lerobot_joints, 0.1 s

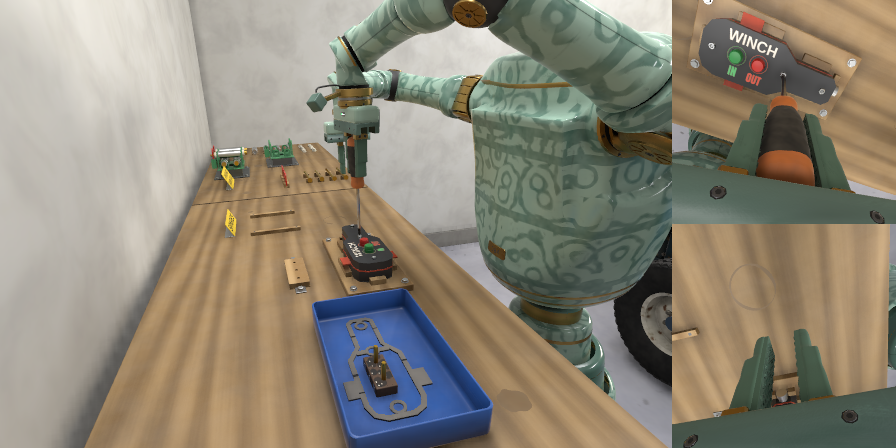R joints 121 72 -103 126 136 -112 -1, 395 -318 148, -1 0 -100, -100 -1 1, 18. L joints 134 -3 -110 84 153 -90 113, 434 -72 202, 0 0 -100, 17 -99 0, 29. Torso joints 275. Base. Camera 619 662 375, -17 -92 -35, -98 20 -5
{"right_j1.pos": 121.2, "right_j2.pos": 72.3, "right_j3.pos": -103.2, "right_j4.pos": 125.6, "right_j5.pos": 136.3, "right_j6.pos": -112.3, "right_j7.pos": -0.9, "right_grip.pos": 17, "left_j1.pos": 133.7, "left_j2.pos": -3.2, "left_j3.pos": -109.7, "left_j4.pos": 84.4, "left_j5.pos": 153.5, "left_j6.pos": -89.9, "left_j7.pos": 113.1, "left_grip.pos": 26, "t1.pos": 275.4, "forward.pos": 0.0, "left.pos": 0.0, "turn_left.pos": 0.0}

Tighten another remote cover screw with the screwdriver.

{"right_j1.pos": 121.2, "right_j2.pos": 72.3, "right_j3.pos": -103.2, "right_j4.pos": 125.6, "right_j5.pos": 136.3, "right_j6.pos": -112.3, "right_j7.pos": -0.9, "right_grip.pos": 17, "left_j1.pos": 133.3, "left_j2.pos": -3.3, "left_j3.pos": -110.0, "left_j4.pos": 84.8, "left_j5.pos": 152.7, "left_j6.pos": -89.2, "left_j7.pos": 113.2, "left_grip.pos": 0, "t1.pos": 275.3, "forward.pos": 0.0, "left.pos": 0.1, "turn_left.pos": 0.0}
